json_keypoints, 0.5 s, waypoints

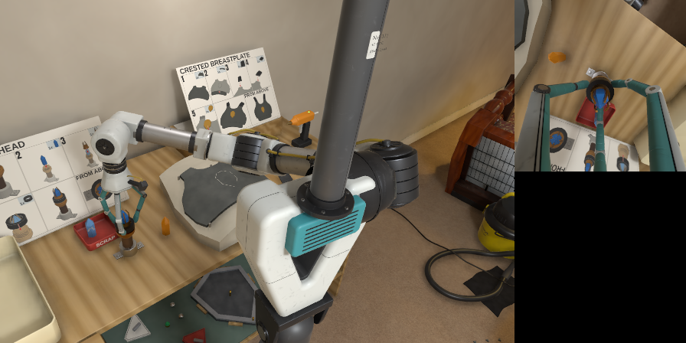R 550 201 915, 0 0 -100, -15 99 0, 49, tips 0 -31 198, 26 15 199, -27 15 199. Camera -388 365 1800, 67 -44 -60, -50 -86 7
{"arm": {"points": [550.1, 200.6, 1034.7, 555.0, 166.7, 914.7, 544.4, 234.7, 914.8], "thumb": [0.0, -30.9, 198.4], "index": [26.4, 15.4, 199.4], "middle": [-27.0, 15.1, 199.5]}}

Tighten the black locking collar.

{"arm": {"points": [549.1, 201.7, 1035.8, 539.4, 175.7, 915.9, 558.6, 226.3, 915.6], "thumb": [0.0, -18.8, 196.0], "index": [8.1, 6.8, 194.4], "middle": [-9.3, 5.3, 194.4]}}
